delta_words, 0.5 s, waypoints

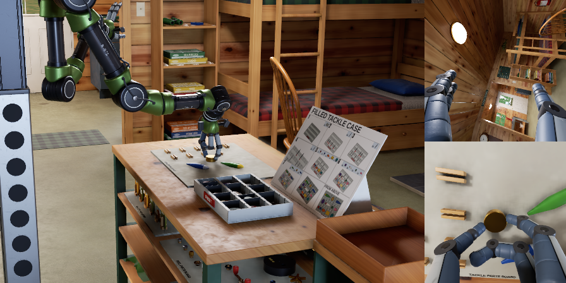R -2 686 2338, 2 100 -2, 56 -3 -83, 10, tips 0 -25 145, 12 26 147, -12 -22 98. L -407 240 2921, 35 -29 89, 10 96 27, 126, tips 0 75 145, 12 -74 147, -12 -74 147. Base. Camera 718, 0 26 97, 100 -1 0

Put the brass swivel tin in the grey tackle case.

R up 35 near 2 close 10t500504499i500494499m500500500 L right 0 tipaway 0i500500500m500500500 B500500500
